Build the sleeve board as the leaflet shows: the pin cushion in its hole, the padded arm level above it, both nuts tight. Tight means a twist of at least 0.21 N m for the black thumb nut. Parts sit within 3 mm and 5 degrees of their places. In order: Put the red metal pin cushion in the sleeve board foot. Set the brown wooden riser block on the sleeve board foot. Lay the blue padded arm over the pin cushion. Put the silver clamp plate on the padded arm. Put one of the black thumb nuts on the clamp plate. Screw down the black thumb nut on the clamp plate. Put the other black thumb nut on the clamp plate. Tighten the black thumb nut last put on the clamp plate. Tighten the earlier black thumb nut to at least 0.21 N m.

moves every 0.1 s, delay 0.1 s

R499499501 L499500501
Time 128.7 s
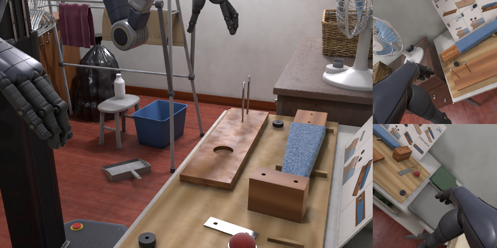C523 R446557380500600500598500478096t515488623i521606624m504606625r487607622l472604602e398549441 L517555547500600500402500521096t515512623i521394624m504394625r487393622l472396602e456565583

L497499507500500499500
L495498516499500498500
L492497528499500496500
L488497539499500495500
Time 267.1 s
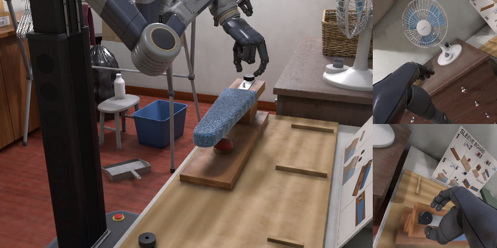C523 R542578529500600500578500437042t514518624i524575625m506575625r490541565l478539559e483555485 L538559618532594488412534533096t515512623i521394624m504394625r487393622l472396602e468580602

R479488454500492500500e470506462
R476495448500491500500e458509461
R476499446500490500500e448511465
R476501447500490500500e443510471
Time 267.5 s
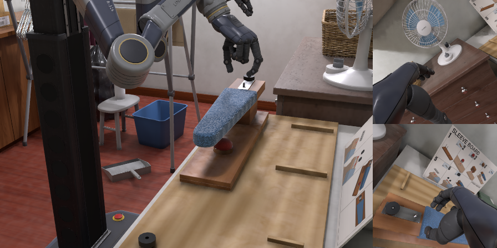C523 R532574506500600501586500449042t514518624i524575625m506575625r490541565l478539559e464559466 L538559618532594488412534533096t515512623i521394624m504394625r487393622l472396602e469580602

R475501447500491500500e441508477
R475501446499491501500e440506483
R476502446499491501500e441503489
R476502446500491500500e444500494
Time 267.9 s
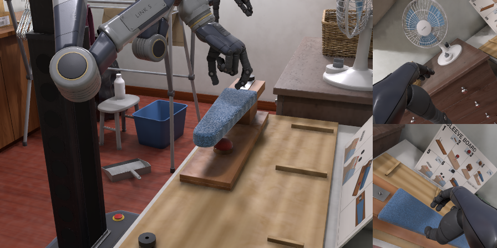C523 R522575483500600500592500462042t514518624i524575625m506575625r490541565l478539559e438562458 L538559618532594488412534533096t515512623i521394624m504394625r487393622l472396602e469580602

R476502446500491500500e448498497
R476501446500491500500e454494499
R476501446500491501500
R475501446499491500500
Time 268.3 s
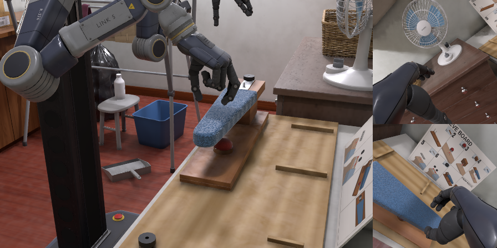C523 R511576459500600501597500475042t514518624i524575625m506575625r490541565l478539559e417560458 L538559618532594488412534533096t515512623i521394624m504394625r487393622l472396602e469580602

R476502447499491500500
R476502447500491500500
R476502447500491500500e483485493
R476501447500490500500e487483490
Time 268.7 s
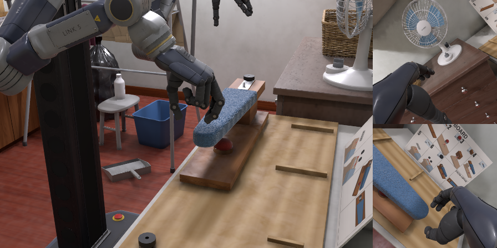C523 R503577439500600501599500486042t514518624i524575625m506575625r490541565l478539559e409557458 L538559618532594488412534533096t515512623i521394624m504394625r487393622l472396602e469580602

R476501447500490500500e493484488
R476502447500491500500e497484487
R476506448499490501500
R477511450499490500500
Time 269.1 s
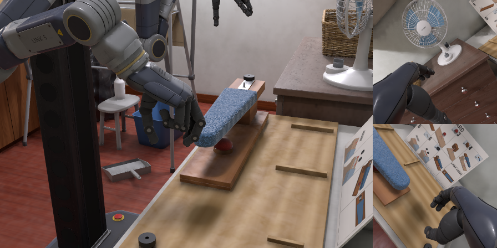C523 R492578415500600501600500501042t514518624i524575625m506575625r490541565l478539559e405550453 L538559618532594488412534533096t515512623i521394624m504394625r487393622l472396602e469580602

R480522456499491500500
R483534464499493500500
R488540477
R493540488e508505500
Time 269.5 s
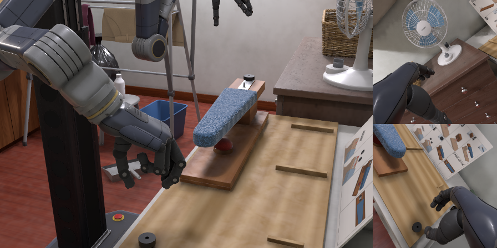C523 R484589397500600501599500513042t514518624i524575625m506575625r490541565l478539559e409546448 L538559618532594488412534533096t515512623i521394624m504394625r487393622l472396602e469580602

R497532496e506505502
R499521500
R499510502
hold
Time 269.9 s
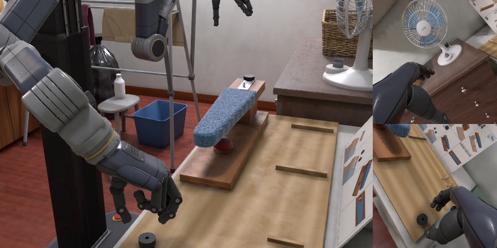C523 R483602395500600500599500513042t514518624i524575625m506575625r490541565l478539559e412549449 L538559618532594488412534533096t515512623i521394624m504394625r487393622l472396602e468580602

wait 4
R500499501
R500499502
R500499502
hold
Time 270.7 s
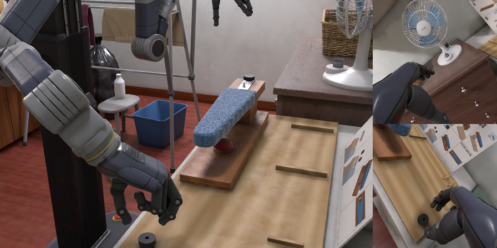C523 R484602395500600500599500513042t514518624i524575625m506575625r490541565l478539559e412549449 L538559618532594488412534533096t515512623i521394624m504394625r487393622l472396602e468580602

hold
R500505502500499500500
R501512502
R501518502
R500520502
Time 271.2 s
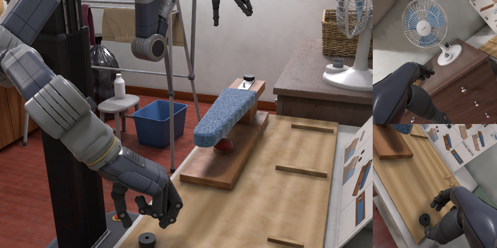C523 R484605395500600500599500513042t514518624i524575625m506575625r490541565l478539559e413550450 L538559618532594488412534533096t515512623i521394624m504394625r487393622l472396602e468580602

R500517502
R500511501
R499505501
R499501501
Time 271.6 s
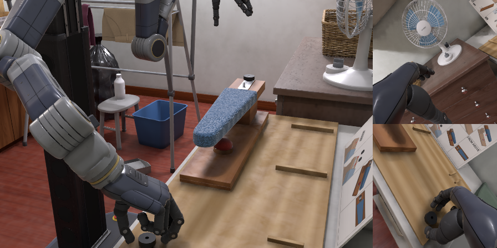C523 R484612396500600500599500513042t514518624i524575625m506575625r490541565l478539559e415552451 L538559618532594488412534533096t515512623i521394624m504394625r487393622l472396602e468580602

hold
hold
Rt501504500i500496500m500495500
hold
Rt500504500i500496500m500495500
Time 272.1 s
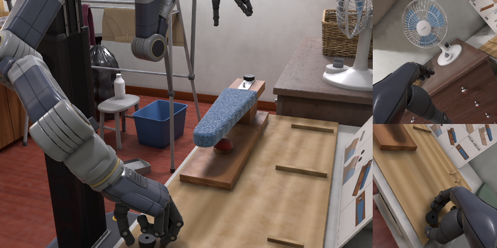C523 R484613396500600500599500513036t515521624i524572625m506572625r490541565l478539559e416552451 L538559618532594488412534533096t515512623i521394624m504394625r487393622l472396602e468580602

Rt500503500i500496500m500495500
Rt500503500i500496500m500495500
Rt500503500i500496500m500495500
Rt500503500i500496500m500495500
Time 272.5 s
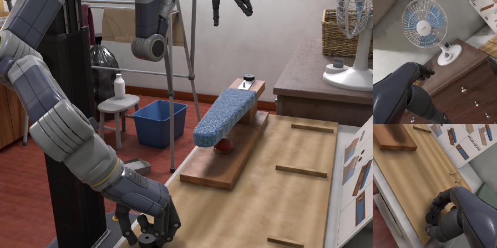C523 R484613396500600500599500513027t515524624i524567625m506566625r490541565l478539559e416552451 L538559618532594488412534533096t515512623i521394624m504394625r487393622l472396602e468580602

Rt500503500i500496500m500495500
Rt500499500i500496500m500501500
R500498501i500496500m500501500
R499490501t500501500i500499500m500499499
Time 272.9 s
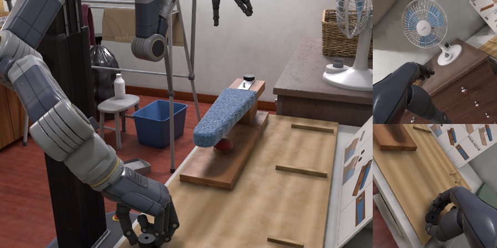C523 R484613396500600500599500513025t515524624i524564625m506565626r490541565l478539559e416552451 L538559618532594488412534533096t515512623i521394624m504394625r487393622l472396602e468580602

R499478501t501508499i500499500m500495499
R499466501t501512498i499497499m500494498r500500497l501500497e490490494
R500456502t501510498i499497499e489486492
R502451507t500510498i499496498m500494498r500500497e490487493
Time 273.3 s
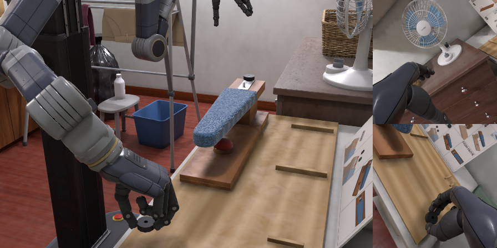C523 R484602395500600500599500513022t515526624i524563626m506564625r490541564l479540558e413550450 L538559618532594488412534533096t515512623i521394624m504394625r487393622l472396602e468580602

R505451513501499500500t500511497i499495498r500500497l500500498e491487494
R509458521501492500500t501513497i499494498m500493497l500500498
R512466529500484500500t501515496m500492497r500500497l500501498
R516476538500476500500t501516495i499493498m499491496r500500497l501501498
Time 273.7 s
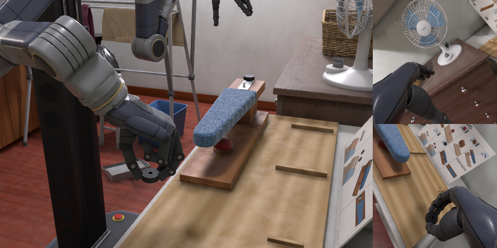C523 R488581404500600500597500525022t515526624i523563625m507563625r490541560l479540554e410544446 L538559618532594488412534533096t515512623i521394624m504394625r487393622l472396602e469580602

R518484543501472500500t501516496m499491497l500501498
R520492546501471500500r500501497l500501498e515496493
R520496548500472500500e516497494
R520498549500473500500e519499495
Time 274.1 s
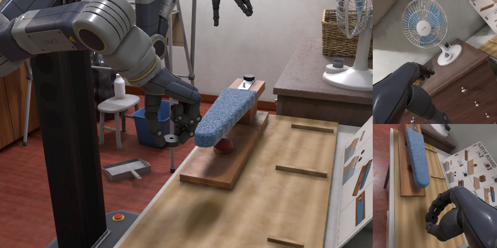C523 R495577421499600500581501559021t515527624i523563625m506563625r490541557l479541552e414542444 L538559618532594488412534533096t515512623i521394624m504394625r487393622l472396602e469580602

R521498549501474500500r499501499l500501499e522500495
R521498549501474500500e526499495
R521498549501473500500e529497495
R520498549500473500500e532497496
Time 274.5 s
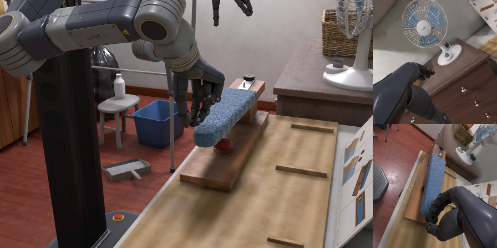C523 R504577442499600500551500586021t515527624i523563625m506563625r490542556l478542551e423542442 L538559618532594488412534533096t515512623i521394624m504394625r487393622l472396602e469580602

R520498548500474500500e535497498
R520498548500474500500e538495499
R520498549501473500500e541493501
R520498549501473500500e544493504
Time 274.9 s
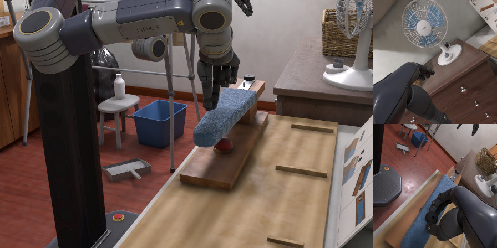C523 R515576465499600500508500600021t515527624i523563625m506563625r490542556l478542551e443539441 L538559618532594488412534533096t515512623i521394624m504394625r487393622l472396602e469580602

R521498548500474500500e547492508
R520498548500474500500e549491513
R520498548501474499500e550490517
R520498548501473499500e550489522
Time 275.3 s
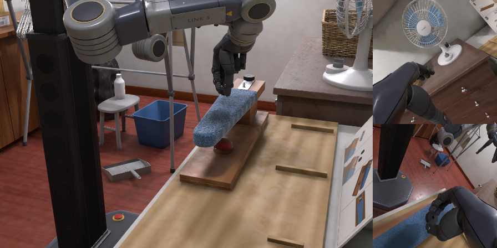C523 R524575486499600500468500595021t515527624i523563625m506563625r490542556l478542551e464535446 L538559618532594488412534533096t515512623i521394624m504394625r487393622l472396602e468580602

R520498548500473500500e551488528
R520498547500472500500e550486534
R518499545500472499500e548486539
R515501539500475499500e539487538
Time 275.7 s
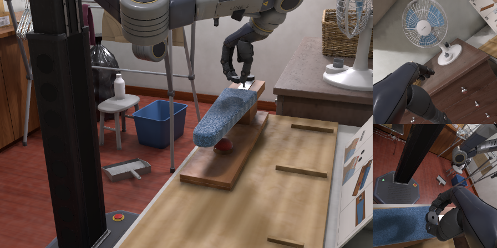C523 R532575504499600500436499577021t515527624i523563625m506563625r490542556l478542551e480531456 L538559618532594488412534533096t515512623i521394624m504394625r487393622l472396602e469580602

R512503531500481499500
R509506522500490500500
R506508514500497500500
R502506506
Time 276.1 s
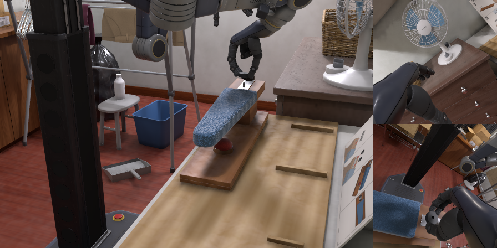C523 R537577517499600500420500560021t515527624i523563625m506563625r490542556l478542551e493527471 L538559618532594488412534533096t515512623i521394624m504394625r487393622l472396602e469580602

hold
hold
hold
hold
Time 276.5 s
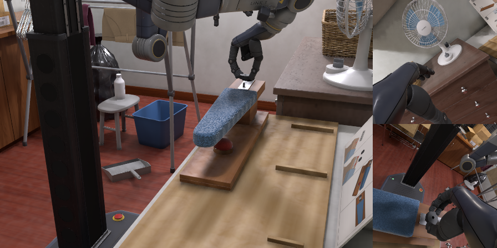C523 R538578517500600500420500560021t515527624i523563625m506563625r490542556l478542551e494528472 L538559618532594488412534533096t515512623i521394624m504394625r487393622l472396602e469580602

hold
Rt500516496i499494499m500491496r500501500
R498500499
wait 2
R499499500
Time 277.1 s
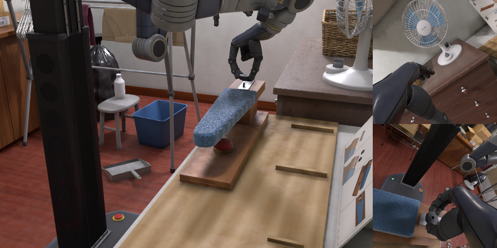C523 R538578517500600500420500560021t515527624i523563625m506563625r490543556l478542551e494528472 L538559618532594488412534533096t515512623i521394624m504394625r487393622l472396602e469580602

hold
R498501500
R497504501
R497506501
R498506500
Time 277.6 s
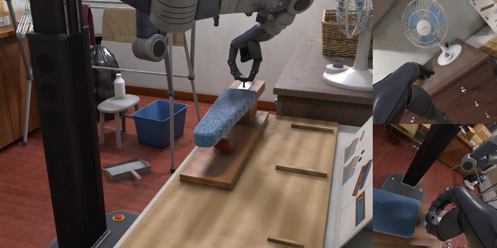C523 R537580517500600500420500560021t515527624i523563625m506563625r490543556l478542551e494529472 L538559618532594488412534533096t515512623i521394624m504394625r487393622l472396602e469580602

R499505500
hold
hold
hold
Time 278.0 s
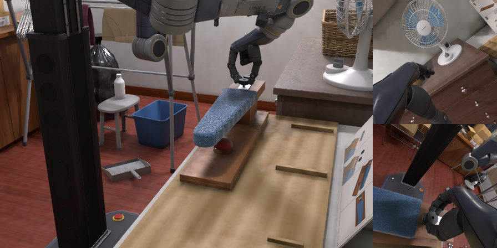C523 R537581517500600500420500560021t515527624i523563625m506563625r490543556l478542551e493530472 L538559618532594488412534533096t515512623i521394624m504394625r487393622l472396602e469580602

R499500500
R500501500500504500500
R500501500500521499500
R500500500500539499500e475515472
R499501500501548499500
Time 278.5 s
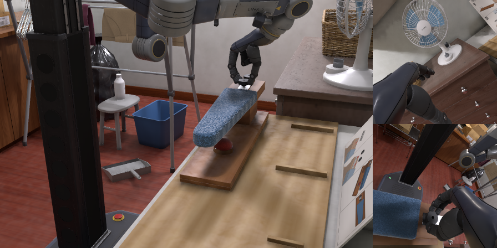C523 R537582517500600499428500570021t515527624i523563626m506563625r490543556l478542551e491531470 L538559618532594488412534533096t515512623i521394624m504394625r487393622l472396602e469580602

R500500500501550499500
R500500500500550500500e460521475
R500500500500550500500
R500500499500550499500
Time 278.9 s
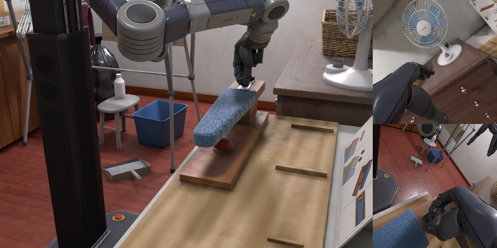C523 R537582518500600500492500600021t515527624i523563625m506564625r490543556l478542551e476540458 L538559618532594488412534533096t515512623i521394624m504394625r487393622l472396602e469580602

R499500499500550499500e466516489
R499500499500550500500
R499500500500550500500
R499500500500549499500
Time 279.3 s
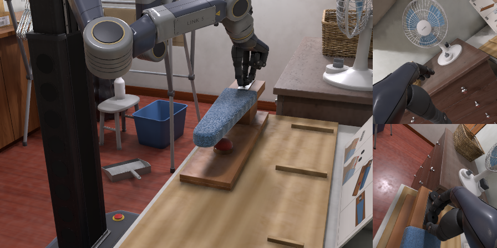C523 R537582518500600500569501572021t514527624i523563626m506564625r490543556l478542551e460549453 L538559618532594488412534533096t515512623i521394624m504394625r487393622l472396602e469580602

R499500500500549499500
R499500500500550500500
R499500500500550500500
R499499499500550500500e525510530
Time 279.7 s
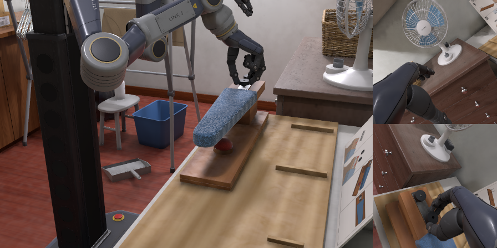C523 R538582518500600501600500507021t514527624i523563626m506564625r490543556l478542551e461558463 L538559618532594488412534533096t515512623i521394624m504394625r487393622l472396602e469580602

R499499499499550500500
R499499500499550501500e534500536
R498499500500547500500
R498499500499529500500t502515496i499493498m499490496
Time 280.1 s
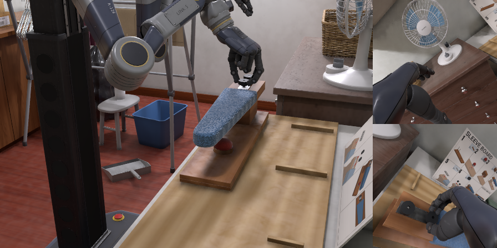C523 R538582517500600500578500437021t514527624i523563626m506564625r490543556l478542551e474559477 L538559618532594488412534533096t515512623i521394624m504394625r487393622l472396602e468580602

R498499500499510500500
hold
hold
Rt501511497i499495498m500492497
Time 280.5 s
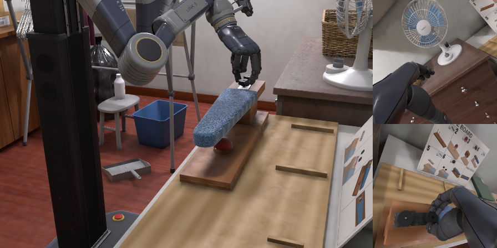C523 R538582517501600500566499425021t515527624i524563626m506564625r490543556l478542551e475559480 L538559618532594488412534533096t515512623i521394624m504394625r487393622l472396602e468580602

R498499500500495501500t500504499i500498499m500497499
R498499500500476501500t500499500i500501500m500501500e487500480
R498500500501456500500t500498500i500502500m500502500
R498500500501446500500t499497500i500503500m500503500e466498460
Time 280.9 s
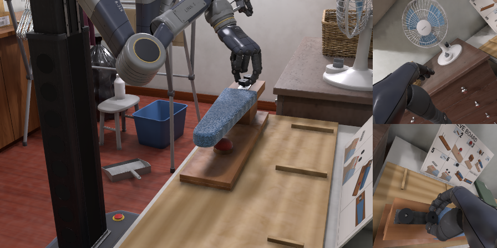C523 R538582517500600499582500443024t516526624i524564626m505565625r490543556l478542551e470559472 L538559618532594488412534533096t515512623i521394624m504394625r487393622l472396602e469580602

R498499500500444500500t499496500i500504500m500504500
R499499500500444500500t499498500m500504500e474486465
R499499501501445500500t500499500
R499500500501447500500i500502500r500498502l500499501
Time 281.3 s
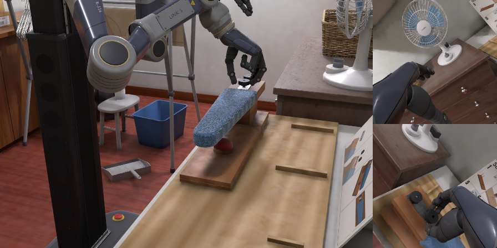C523 R537582517499600499599501512031t515523624i524568626m505569625r490543556l478542551e461556460 L538559618532594488412534533096t515512623i521394624m504394625r487393622l472396602e469580602

R500500499501448500500r500499504l501498505
R500499499501449500500m501500500r500497505l500499503
R500498500501450500500t500501500r500499506l501498505
R500498500501448500500l500500503
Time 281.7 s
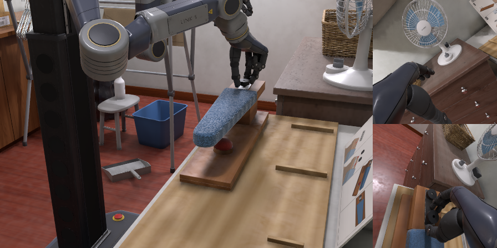C523 R537582517499600499562501579033t515522624i524570626m506570625r490541560l478540555e462546452 L538559618532594488412534533096t515512623i521394624m504394625r487393622l472396602e468580602

R500499501501446500500r500501503
R500499501501445500500r500500502l500500502
R500499501501444501500r500500502l501499502e546475527
R500499500500444500500
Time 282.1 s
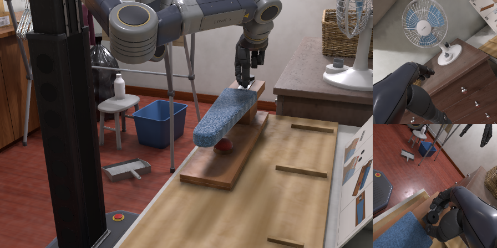C523 R537582517500600500477500597032t515523624i524570626m506570625r490540565l478540558e482536461 L538559618532594488412534533096t515512623i521394624m504394625r487393622l472396602e469580602

R499499500500445500500
R499499501500459500500e528481530
R499499500499481500500
hold
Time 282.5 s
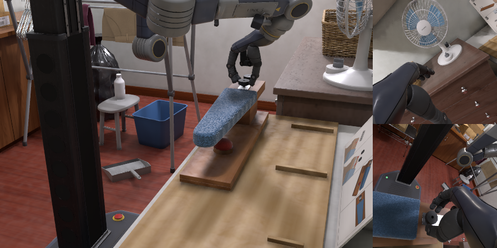C523 R538582518500600501423499563032t515523624i524570626m506570625r490540566l479539559e493529471 L538559618532594488412534533096t515512623i521394624m504394625r487393622l472396602e469580602

hold
hold
hold
Rt500505500i500494500m500495500
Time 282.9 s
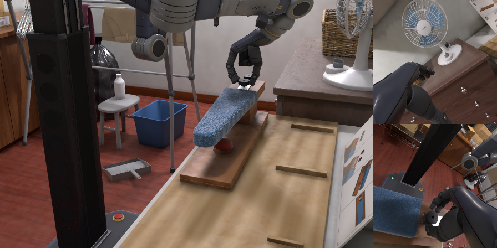C523 R537582517500600500420500560032t515523624i524570626m506570625r490540566l479539559e494528472 L538559618532594488412534533096t515512623i521394624m504394625r487393622l472396602e468580602

hold
R499500500500501500500t500505500i500494500m500495500
Rt500499500i500494500m500495500
Rt500503499i500497499m500498499
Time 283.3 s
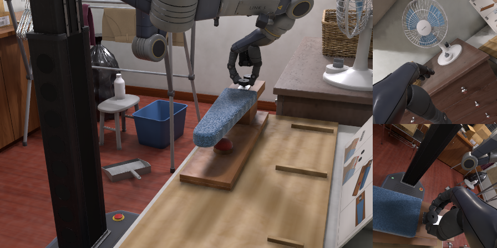C523 R538582517500600500421500561024t515526625i524565626m507566626r490540566l479539559e494528472 L538559618532594488412534533096t515512623i521394624m504394625r487393622l472396602e468580602

R499500500500505500500t501508498i499496498m500497498r500500499l500500499
R499501500500524499500t501513497i499495498m499496498r500500497l500500497
R499500500500544499500e470518468
R498500499500553499500r500500497
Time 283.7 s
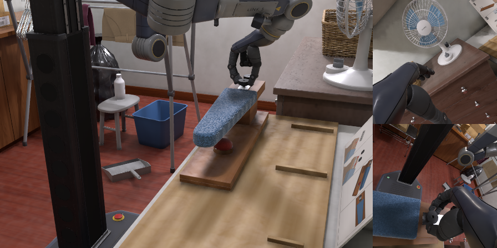C523 R538582518500600499431500572023t515527624i524564625m507565625r490540565l479539558e491531469 L538559618532594488412534533096t515512623i521394624m504394625r487393622l472396602e468580602

R498500500501555500500m500495498r500500497l501501498
R499500500501556500500l501501498e456522474
R499500500500555499500t503511497r500500497l501501498
R499500501500553499500l500500498
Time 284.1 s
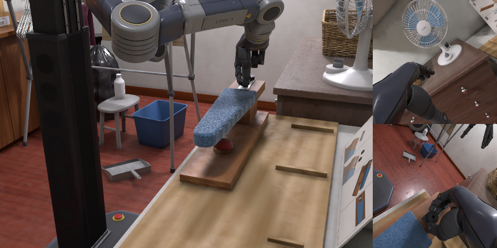C523 R537582517500600500516500599022t514528624i524564625m506565625r490540561l479540555e469542453 L538559618532594488412534533096t515512623i521394624m504394625r487393622l472396602e469580602

R499500501501551500500i499494498r500501497l500500498e469525500
R499499501500550500500
R499499501500551500500r500501498l500501498e486524513
R499499501500552500500
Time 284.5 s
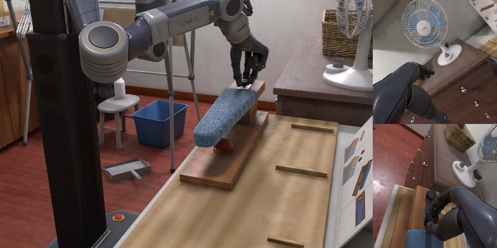C523 R537582517500600500574500568022t514528624i524564625m506565625r490541558l479540553e460549453 L538559618532594488412534533096t515512623i521394624m504394625r487393622l472396602e469580602

R499499501500554500500
R499499501499555500500t503511498r500501499l500501499
R499499500499556500500e529510534
R499499500499556500500e537500533
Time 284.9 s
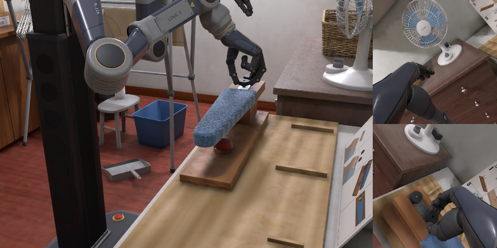C523 R537582517500600501600500495022t514528624i524564625m506565625r490541557l478541551e461559464 L538559618532594488412534533096t515512623i521394624m504394625r487393622l472396602e469580602

R499499500499556500500r499501499e540495536
R499499501499542500500
R499498501499519501500
hold
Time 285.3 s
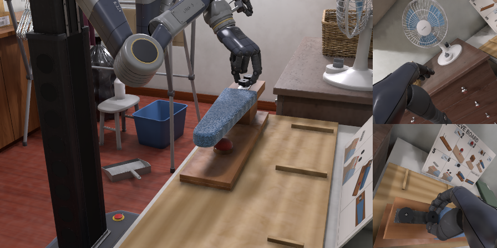C523 R538582518501600501567500426022t514528624i524564625m506566625r490543556l478542551e475559479 L538559618532594488412534533096t515512623i521394624m504394625r487393622l472396602e469580602

hold
R498499500499500500500
hold
Rt502508498i499496499m500496499
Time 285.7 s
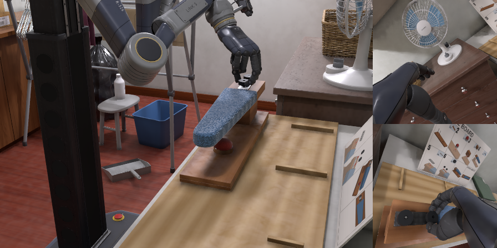C523 R537582517501600500566500425022t515528624i524564625m506566625r490543556l478542551e475559479 L538559618532594488412534533096t515512623i521394624m504394625r487393622l472396602e469580602

R499499500t500502500i500499500m500499500
R499499500500494500500t500499500i500501500m500501500
R499499500500474501500t500498500i500502500m500502500e486499479
R499500500500455501500t500497500i500503500m500504500
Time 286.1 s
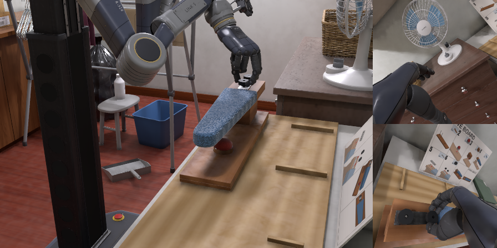C523 R538582518500600500573500431025t514526625i524565625m506567626r490543556l478542551e475559478 L538559618532594488412534533096t515512623i521394624m504394625r487393622l472396602e469580602

R498500499500446500500t500497500i500504500e466497461
R498500499500444500500t500497500
R498500499500444500500t500499500i500502500r500500503l500499503e474485464
R499500500501445500500r500499504
